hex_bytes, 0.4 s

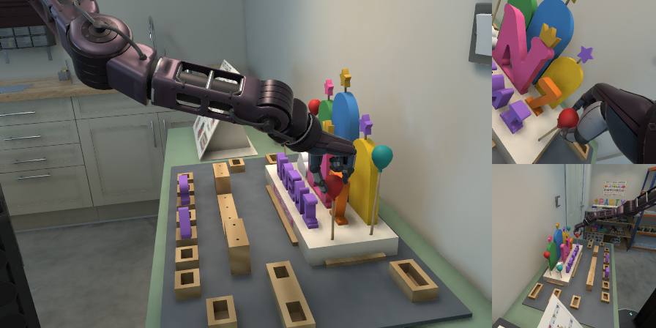R 141 301 678, 16 98 7, 90 -18 39, 19, tips 12 16 104, 12 58 105, 6 38 53, -9 36 47, -19 35 43. Base. Camera 463, -2 36 93, 100 6 0

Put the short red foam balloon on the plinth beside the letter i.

7F67EB842800800800F2F800800800800800800800800800800800800800800800800800800
